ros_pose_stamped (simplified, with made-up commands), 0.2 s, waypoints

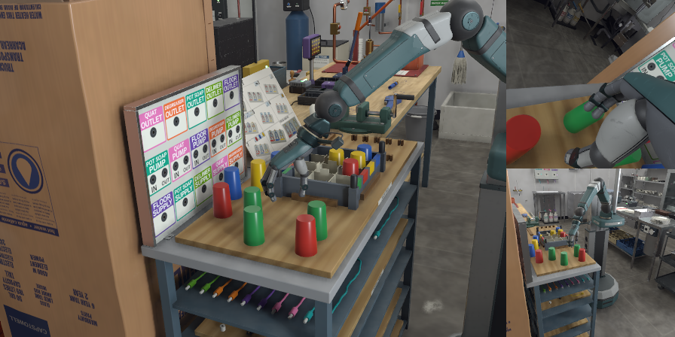R 485 -518 153, 0 0 -100, 62 -79 0, 56, tips 15 11 124, 24 82 125, 6 82 126. Base. Camera 1528 4 689, -80 -47 -37, -49 87 -5
pose: {position: {x: 0.4848, y: -0.5182, z: 0.1532}, orientation: {x: 0.945, y: 0.326, z: 0.000, w: 0.002}}
gripper: {position: 0.0563}
thumb: {thumb_x: 0.0148, thumb_y: 0.0109, thumb_z: 0.1243}
index: {index_x: 0.0236, index_y: 0.0823, index_z: 0.1253}
middle: {middle_x: 0.0060, middle_y: 0.0823, middle_z: 0.1256}
base: {forward: 0.0000, left: 0.0000, turn_left: 0.000}

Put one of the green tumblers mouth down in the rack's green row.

pose: {position: {x: 0.4842, y: -0.5179, z: 0.1530}, orientation: {x: 0.945, y: 0.326, z: 0.002, w: 0.001}}
thumb: {thumb_x: 0.0148, thumb_y: 0.0106, thumb_z: 0.1243}
index: {index_x: 0.0236, index_y: 0.0822, index_z: 0.1253}
middle: {middle_x: 0.0060, middle_y: 0.0825, middle_z: 0.1257}
base: {forward: 0.0432, left: -0.0023, turn_left: -0.113}
